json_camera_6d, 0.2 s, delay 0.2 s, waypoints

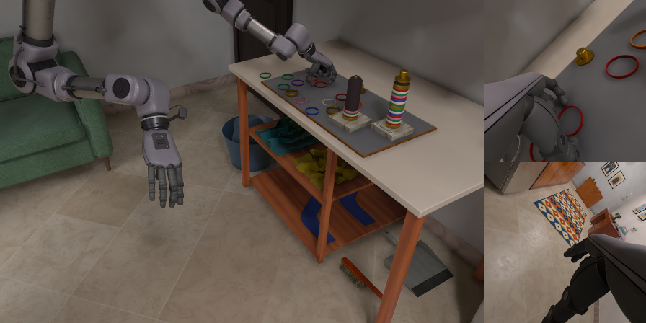R -179 62 934, -16 87 46, 49 47 -73, 96, tips 15 -12 123, 26 105 124, 5 106 125, -16 106 122, -40 102 103. L 308 -305 1540, 4 80 60, -96 19 -19, 36, tips 15 -11 116, 24 -79 118, 5 -44 74, -11 -40 66, -27 -38 59. Base. Camera 1363, -4 -80 -59
{"right": {"position": [-0.179, 0.062, 0.934], "rotation": [0.856, -0.114, 0.504, 0.493, 0.474, -0.730], "gripper": 0.096, "thumb": [0.015, -0.012, 0.123], "index": [0.026, 0.105, 0.124], "middle": [0.005, 0.106, 0.125], "ring": [-0.016, 0.106, 0.122], "little": [-0.040, 0.102, 0.103]}, "left": {"position": [0.308, -0.305, 1.540], "rotation": [0.267, 0.565, -0.780, -0.963, 0.191, -0.192], "gripper": 0.036, "thumb": [0.015, -0.011, 0.116], "index": [0.024, -0.079, 0.118], "middle": [0.005, -0.044, 0.074], "ring": [-0.011, -0.040, 0.066], "little": [-0.027, -0.038, 0.059]}, "base": [0.000, 0.000, 0.000]}

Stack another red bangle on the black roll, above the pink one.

{"right": {"position": [-0.179, 0.062, 0.933], "rotation": [0.857, -0.118, 0.502, 0.493, 0.477, -0.728], "gripper": 0.096, "thumb": [0.015, -0.012, 0.123], "index": [0.026, 0.105, 0.124], "middle": [0.005, 0.106, 0.125], "ring": [-0.016, 0.106, 0.122], "little": [-0.040, 0.102, 0.103]}, "left": {"position": [0.308, -0.303, 1.542], "rotation": [0.275, 0.567, -0.777, -0.960, 0.200, -0.195], "gripper": 0.018, "thumb": [0.016, -0.025, 0.114], "index": [0.023, -0.069, 0.115], "middle": [0.005, -0.044, 0.070], "ring": [-0.011, -0.040, 0.062], "little": [-0.027, -0.038, 0.057]}, "base": [0.000, 0.000, 0.000]}
